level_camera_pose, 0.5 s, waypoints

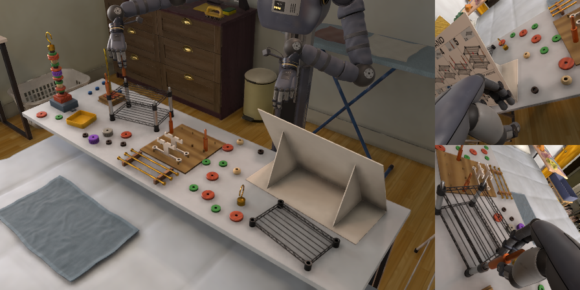R -416 769 1749, 1 100 0, 12 0 -99, 9, tips 15 34 124, 23 57 125, 6 58 125, -10 43 56, -22 42 51. L 247 806 1462, 0 100 0, 34 0 94, 28, tips 15 -25 124, 24 -68 125, 6 -68 125, -10 -40 66, -21 -39 60. Base. Camera 982, 0 57 82, 100 0 0
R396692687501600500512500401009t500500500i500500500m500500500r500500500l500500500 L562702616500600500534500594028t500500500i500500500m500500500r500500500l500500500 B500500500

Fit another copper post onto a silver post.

R396694687502600498512498401000t500512496i499495498m501494497 Lt499500500l499500499
